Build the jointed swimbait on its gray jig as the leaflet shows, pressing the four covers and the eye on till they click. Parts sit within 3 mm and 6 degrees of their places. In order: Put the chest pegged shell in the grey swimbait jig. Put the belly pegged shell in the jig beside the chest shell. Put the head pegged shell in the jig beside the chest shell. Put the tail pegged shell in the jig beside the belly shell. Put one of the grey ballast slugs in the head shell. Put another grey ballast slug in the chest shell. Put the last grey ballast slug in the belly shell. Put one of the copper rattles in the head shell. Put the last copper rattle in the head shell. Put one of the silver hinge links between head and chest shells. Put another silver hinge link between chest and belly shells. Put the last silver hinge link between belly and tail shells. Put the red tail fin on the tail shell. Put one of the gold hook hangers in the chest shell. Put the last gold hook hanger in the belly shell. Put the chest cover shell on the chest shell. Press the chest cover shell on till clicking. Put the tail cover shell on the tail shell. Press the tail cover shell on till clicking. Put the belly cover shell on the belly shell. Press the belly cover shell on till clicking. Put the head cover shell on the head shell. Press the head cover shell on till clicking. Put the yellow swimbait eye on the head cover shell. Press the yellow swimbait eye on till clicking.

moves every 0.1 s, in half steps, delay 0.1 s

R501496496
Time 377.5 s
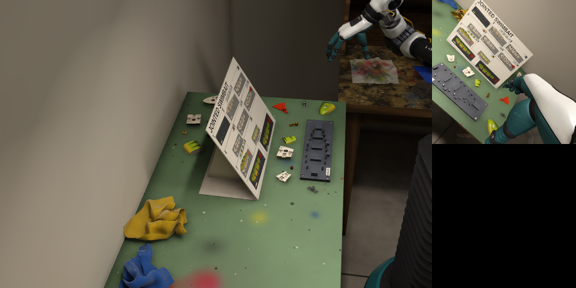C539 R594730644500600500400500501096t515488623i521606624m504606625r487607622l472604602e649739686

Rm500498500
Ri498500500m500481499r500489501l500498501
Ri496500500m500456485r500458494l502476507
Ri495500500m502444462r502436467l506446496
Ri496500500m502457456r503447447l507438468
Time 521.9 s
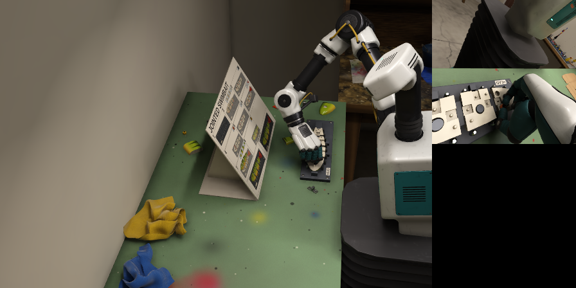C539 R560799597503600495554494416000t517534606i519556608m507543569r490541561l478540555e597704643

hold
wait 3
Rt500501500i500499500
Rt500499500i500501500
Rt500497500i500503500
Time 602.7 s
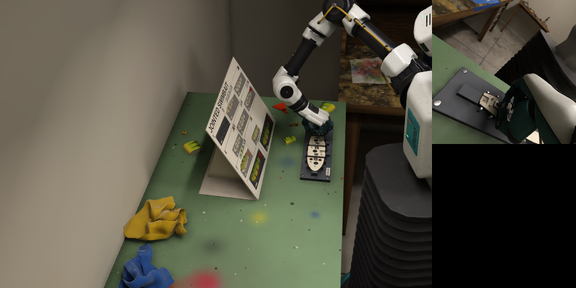C539 R571798629507600498597493475002t518534606i519557608m506544567r490541559l479541553e588696659

R503504497
R503502497
R501500496
R501500496
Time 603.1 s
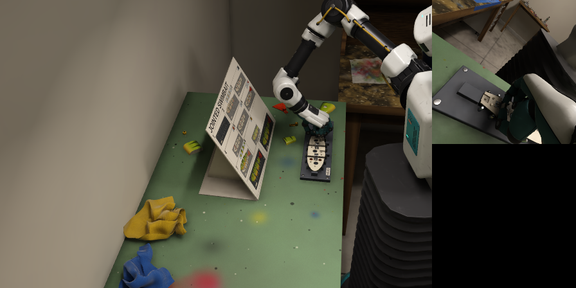C539 R571799629507600498597493475002t518534606i519557607m506544567r490541559l479541553e587696659

R501500496
R501500496
R500500497
R500500497
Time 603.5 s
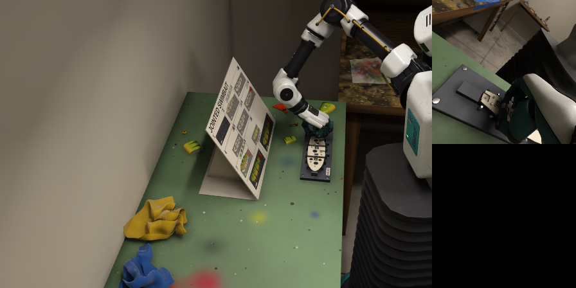C539 R571799628507600498597493475002t518534606i519557607m506544567r490541559l479541553e586696658

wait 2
Ri500497499
Rt500501500i500499500
Rt500499500i500501500
Rt500497500i500503500
Rt500495501i500504499
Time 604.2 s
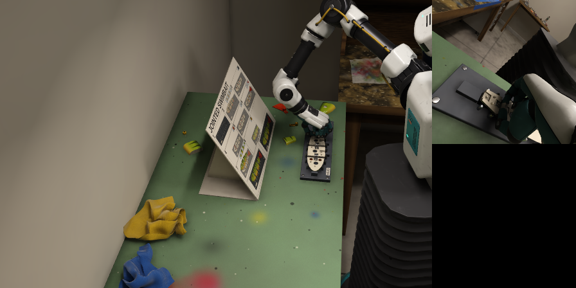C539 R571799628507600498597493475003t518533606i519558608m506544567r490541559l479541553e586696658

Ri500504500
Rt500496501
hold
Rt500497500
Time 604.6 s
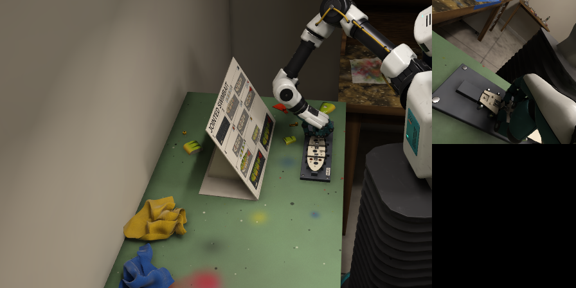C539 R571800628506600498597493475008t518530606i519562607m506544567r490541559l479541553e586696658

R501494499
R501486499t500497501
R501472496t500499501
R503462494t500502500i499501500m500500503r500500502l500500502
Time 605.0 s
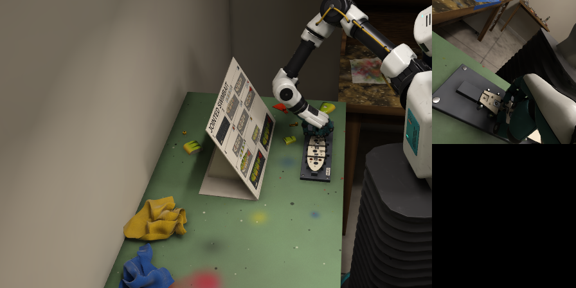C539 R571798628507600498597493475011t518527606i519562607m506544567r490541559l479541553e587695659

R501456493i499502500m500500505r500499504
R500454492m500500506r500499504
R501466493r500499505l500500502
R501484496r500499503
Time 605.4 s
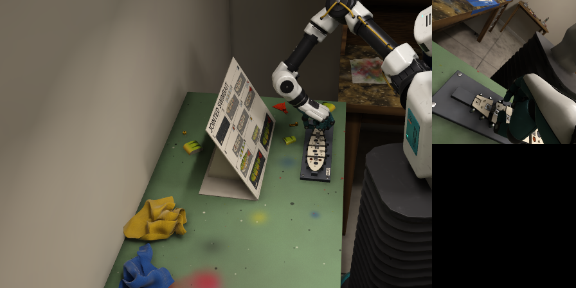C539 R570790627506600498597493475010t518529606i518564607m506543572r490540562l478541555e592692660

Rm500500502r500500502l500500502
Rr500500501
Rm500500501l501498503
Rr500500501l500500501
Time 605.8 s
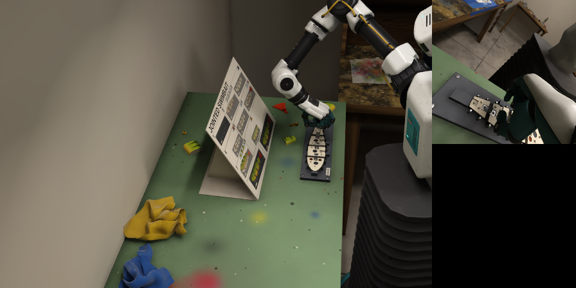C539 R570789627507600498597493475010t518529606i518564607m506543574r490540565l479540558e591692660

Rl500499501
R503498497l500500501
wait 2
R491486519503490503500t500498500i500502500
R478476546507480504500
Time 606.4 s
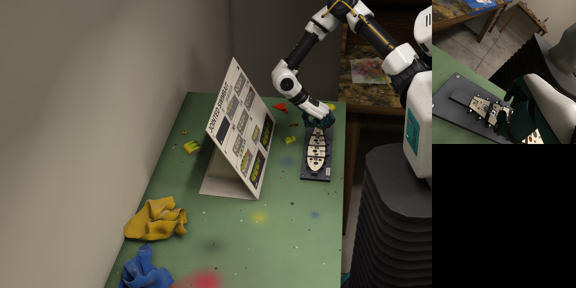C539 R570788628506600499597494478010t518529606i518565607m506543574r490540566l478539560e592692660

R466480573510470504500
R461488590511464503500
R457492600514460502500
R454490603516460504500
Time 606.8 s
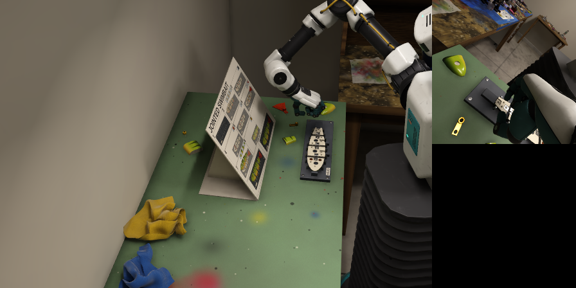C539 R561786647503600507600497502012t518528606i518566608m506543574r490540566l478539560e590690658

R454492600514458502500
R454500600516458501500
R460518589514460500500
R466534573513466498500
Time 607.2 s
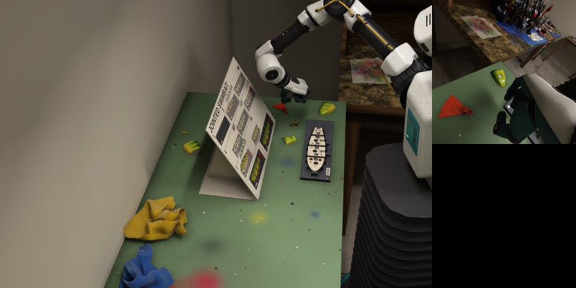C539 R551787668498599517595497530013t518528606i518566608m506543574r490540566l478539560e586690656

R480540547510478498500
R492538520506488500500
R499524504
hold
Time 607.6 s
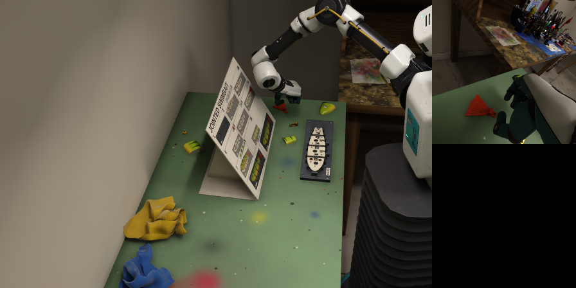C539 R548795675497598520591494540013t518528606i518566608m506543574r490540566l478539560e581694653

hold
hold
R500506503
R497518509
R495526511
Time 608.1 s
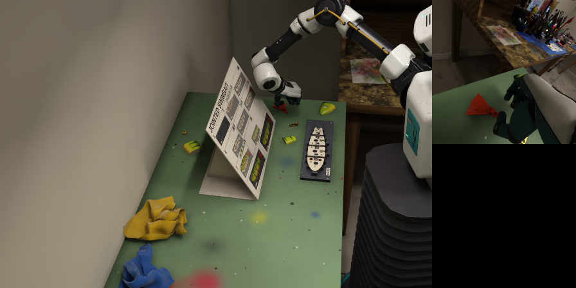C539 R548796675497598521591494540013t518528606i518566608m506543574r490540566l478539560e579695653

R496528510
R497528506
R500524503
R503518500
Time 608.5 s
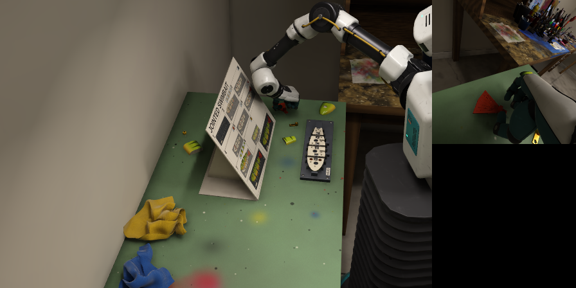C539 R547803677497598521591494540013t518528606i518566608m506543574r490540566l478539560e576699651

R501510499
R503504497
hold
hold
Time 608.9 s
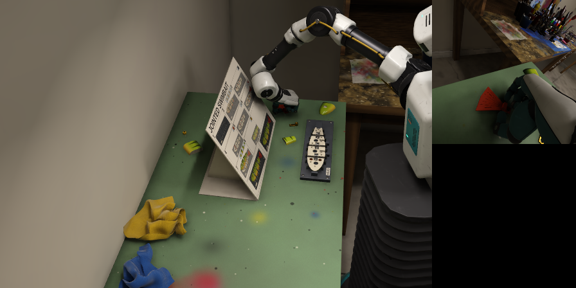C539 R547806677497598521591494540013t518528606i518566608m506543574r490540566l478539560e575700651

Rt500505500i500495500
hold
hold
Ri501495500
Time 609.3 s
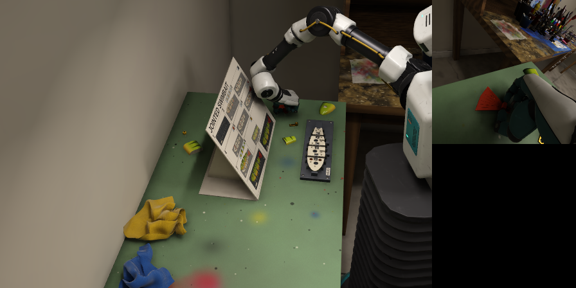C539 R547806677497598521591494540006t518532606i518562608m506543574r490540566l478539560e575700651

Rt500501500i501495500
Rt500501500
Rt499503500i500495500
Rt500500499i500499499
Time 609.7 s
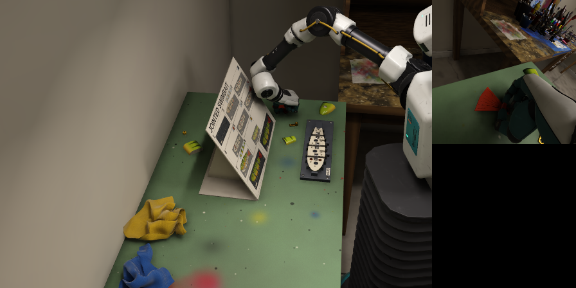C539 R547805677497598521591494540003t518533607i519558608m506543574r490540566l478539560e575700651

Rt500502498i500497498m500500498r500500498l500500498
Rm500500497r500500497
Rt501504499i501496499m500500497l501500497
Rm500500497r500500497
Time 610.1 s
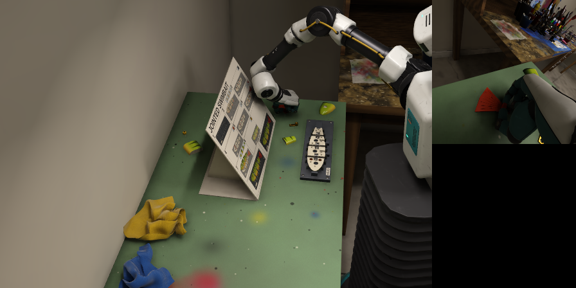C539 R547805677497598520591494540002t518534606i518557608m506543572r490540564l478539558e575700651

R501494499t500503499m500500497r500500497l501501498
R501490499i500496498m500500497l500500498
R501482499m500500497r500500497l500500498
R504472498
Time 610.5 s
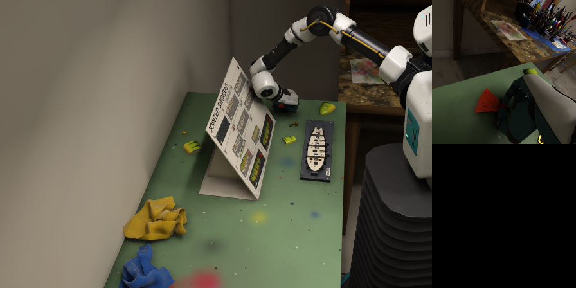C539 R547804677497598521591494540002t518534606i518557608m506544568r490540561l479540555e575700651

R504462498i501496498m500500497r500501498l500501498
R501454499
R501454499
R503470497m500501499r499501499l500501499
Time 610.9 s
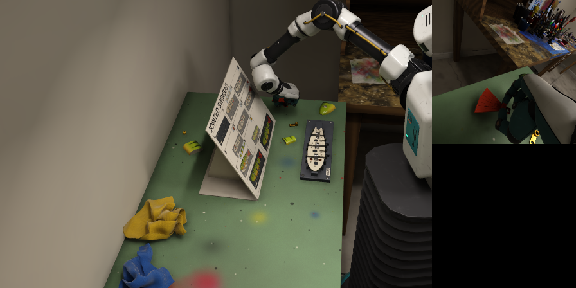C539 R547796677497598520591494540002t518534606i519557608m506544565r491541559l479541553e580695653

hold
hold
hold
R503472497
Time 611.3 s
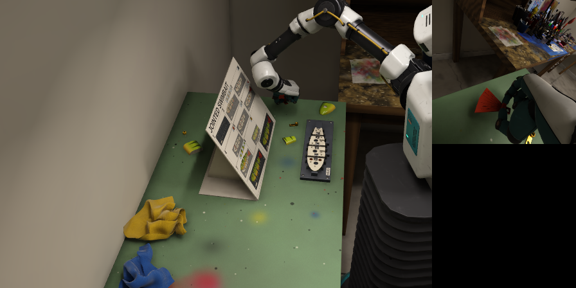C539 R547795677497598520591494540002t518534606i519557608m506544565r490541558l478542553e580695653

R510452490500504500500
R529456464500520503500
R549474437500534503500
R562486421501542501500
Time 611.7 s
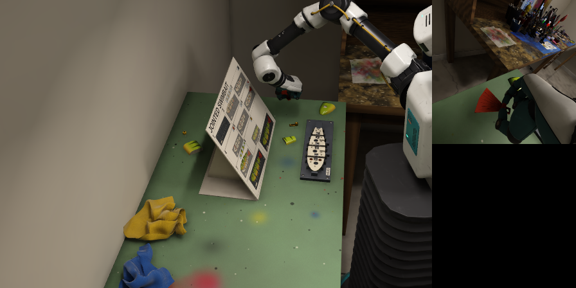C539 R552788671498598521596496528002t518534606i519557608m506544565r490541558l478542553e586691656

R564490415500544500500
R564494412499544499500
R563496414500544497500
R562504415500544497500
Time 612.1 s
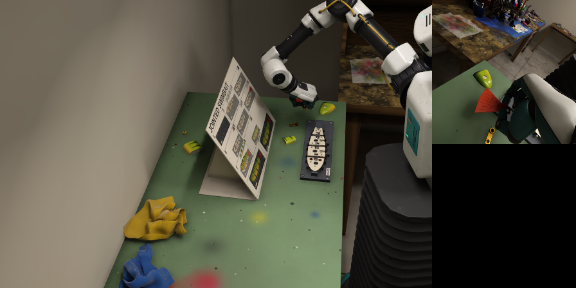C539 R565787653505598521600495498002t518534606i519557608m506544565r490541558l478542553e592691660

R555516422500540497500
R537532447500528497500
R522542471500516497500
R510528490
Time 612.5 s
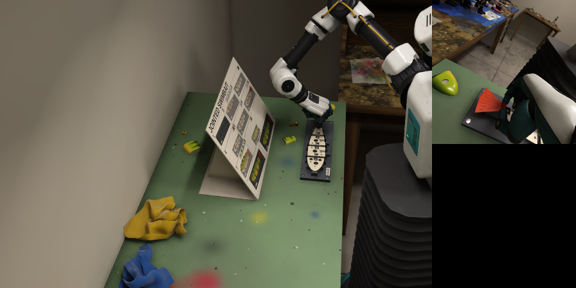C539 R574793642512597519597493477002t518534606i519557608m506544565r490541558l478542553e590695661

hold
R501498499
hold
hold
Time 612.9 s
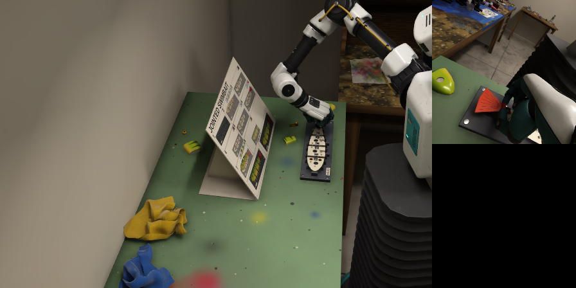C539 R574795641512597519597493476002t518534606i519557608m506544565r490541558l478542553e590695660

R501502499499500501500
R500506500
R500508500499500501500
R501508499
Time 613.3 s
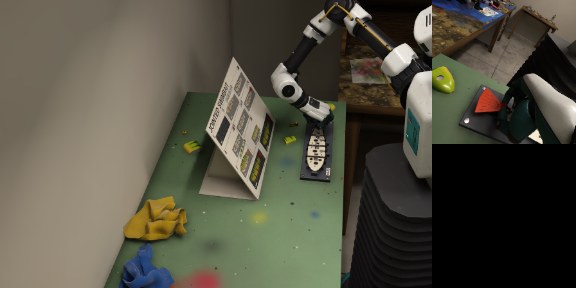C539 R574796642511598518597493476002t518534606i519557608m506544565r490541558l478542553e590696660

R501508499
R501506499
R501506499
hold
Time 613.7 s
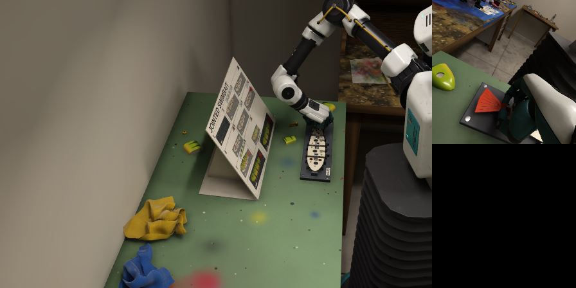C539 R574798642511598518597493476002t518534606i519557608m506544565r490541558l478542553e588697660

R503500497
R504500496
hold
R504500496
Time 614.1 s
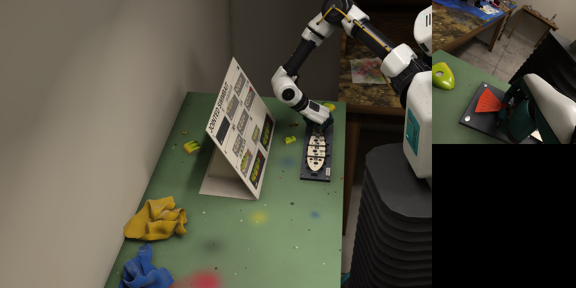C539 R574799641511598518597493476002t518534606i519557608m506544565r490541558l478542553e588697660

R501500496
hold
R500500497
hold
